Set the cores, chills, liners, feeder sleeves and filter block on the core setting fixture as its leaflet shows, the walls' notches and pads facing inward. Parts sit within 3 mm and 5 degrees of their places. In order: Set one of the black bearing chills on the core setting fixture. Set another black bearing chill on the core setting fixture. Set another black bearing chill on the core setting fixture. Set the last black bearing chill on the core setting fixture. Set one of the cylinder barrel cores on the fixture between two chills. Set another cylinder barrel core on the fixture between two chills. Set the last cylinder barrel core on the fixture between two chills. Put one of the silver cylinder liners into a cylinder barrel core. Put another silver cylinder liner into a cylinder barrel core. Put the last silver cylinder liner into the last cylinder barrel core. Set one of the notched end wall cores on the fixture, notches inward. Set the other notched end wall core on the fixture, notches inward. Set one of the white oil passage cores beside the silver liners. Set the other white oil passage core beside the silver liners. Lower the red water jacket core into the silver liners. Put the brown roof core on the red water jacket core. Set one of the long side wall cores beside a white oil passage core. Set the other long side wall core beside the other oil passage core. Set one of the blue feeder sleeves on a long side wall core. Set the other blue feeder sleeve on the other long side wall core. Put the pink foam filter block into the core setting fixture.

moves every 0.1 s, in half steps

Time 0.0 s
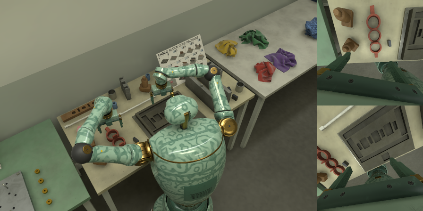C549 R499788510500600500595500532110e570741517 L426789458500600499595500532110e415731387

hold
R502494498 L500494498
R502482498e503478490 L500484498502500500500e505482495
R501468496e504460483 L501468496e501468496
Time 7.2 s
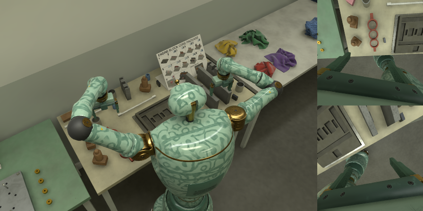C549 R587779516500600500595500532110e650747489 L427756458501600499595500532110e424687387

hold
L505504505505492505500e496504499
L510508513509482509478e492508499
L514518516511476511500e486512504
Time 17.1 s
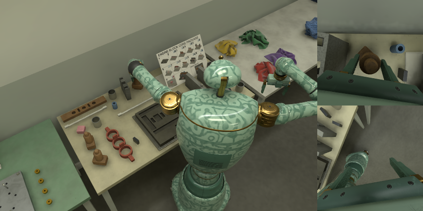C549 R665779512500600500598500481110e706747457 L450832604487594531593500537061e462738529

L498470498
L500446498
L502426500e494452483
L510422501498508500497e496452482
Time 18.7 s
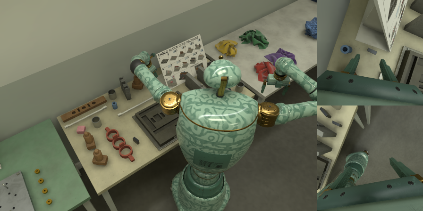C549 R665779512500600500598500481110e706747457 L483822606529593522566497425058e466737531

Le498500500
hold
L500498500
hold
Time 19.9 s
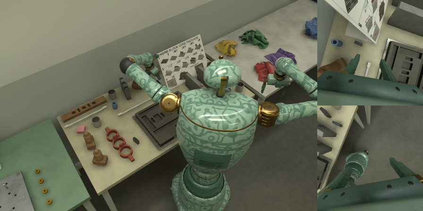C549 R665779512500600500598500481110e706746457 L489810587529593522562499421058e453720514

L527438412496504500500e474458435
L527440410496504500500e480458434
L525442412496504502500e486458433
L522446419498504502500e492458436
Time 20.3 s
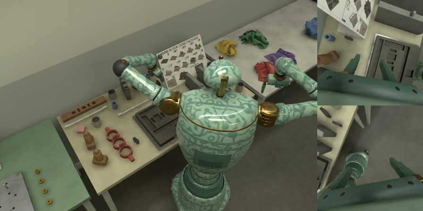C549 R665779512500600500598500481110e706747457 L496796566529594520559499420058e448711499

L521450425498504502500
L517460439
L512470454496504500500
L507484473
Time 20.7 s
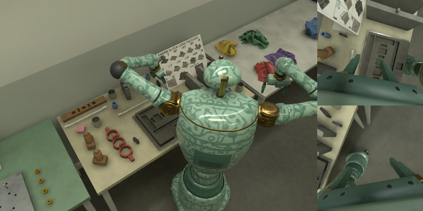C549 R665779512500600500598500481110e706746457 L500787553528594519557499418058e447705488

hold
hold
hold
L500498500
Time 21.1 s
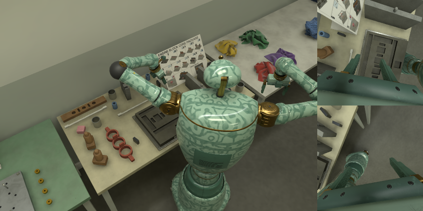C549 R665779512500600500598500481110e706746457 L500786552529594518557498418058e447704487

L498496498500498500500
L489496495500496500500e489512489
L483496492500494498500e473532477
L479496491498494496500e465552474
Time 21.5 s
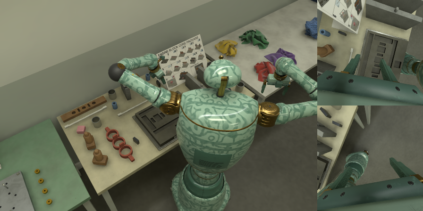C549 R665779512500600500598500481110e706746457 L498786551529594519559498419058e445707485

L478498489496494497500e461566477
L483500490498494496500e459582479
L491502493498496496500e465592490
L502506498498500498500e475596509
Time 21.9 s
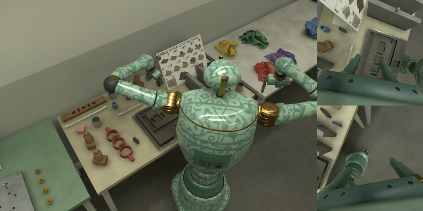C549 R665779512500600500598500481110e706747457 L495785549531593518562494422058e436724480

L509506505500504502500e485592522
L516502512502506504500e494584533
L520498514505506505500e499572538
L518496514505506505500
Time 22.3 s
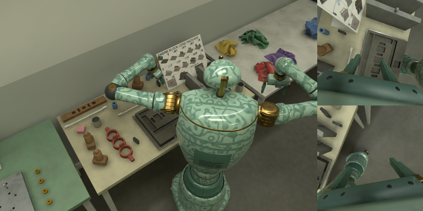C549 R665779512500600500598500481110e706747457 L497786551530594518559497419058e434742486

L515496510503504506500
L509498505502502504500
hold
L500498500
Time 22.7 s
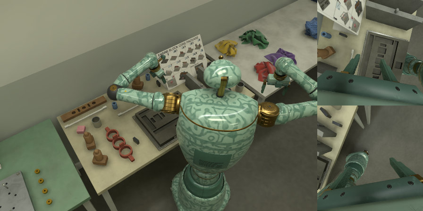C549 R665779512500600500598500481110e706747457 L499786553528594520557500418058e435746490

hold
hold
L497504523500502498500
L490510546
L484522566502504498500
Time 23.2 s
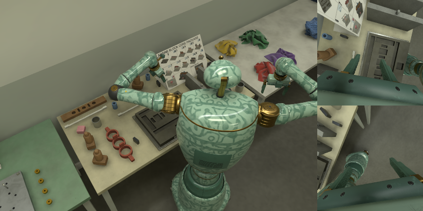C549 R665779512500600500598500481110e706747457 L499786558529594519556500417058e437751494

L484532579502504498500
L482544583502504498500e528550547
L482554585504504498500
L482560585504504498500
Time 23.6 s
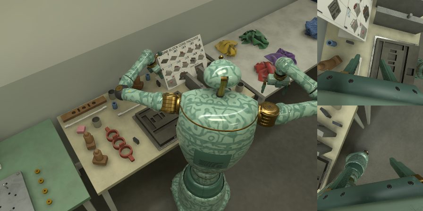C549 R665779512500600500598500481110e706746457 L495794573532593519553499415058e443762504

L482564583504502498500
L482566581504502498500
L481570575504504498500
L483574573
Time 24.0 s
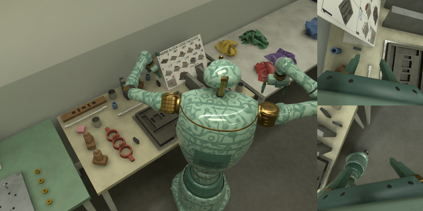C549 R665779512500600500598500481110e706746457 L491810593536591519550498413058e453772514

L484576568504502500500
L487574558
L488566546504500500500
L492556529
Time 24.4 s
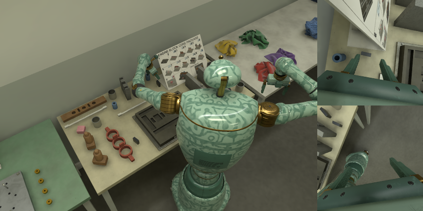C549 R665779512500600500598500481110e706746457 L489824605537591519549498413058e465778523

L494544515502500502500
L495526507
hold
hold
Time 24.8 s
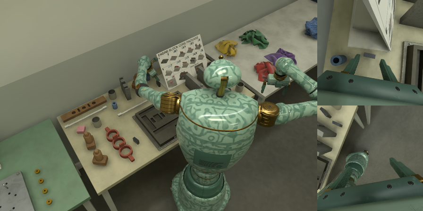C549 R665779512500600500598500481110e706746457 L488832608538591519548499412058e468779525

hold
hold
hold
L502510498502500500500
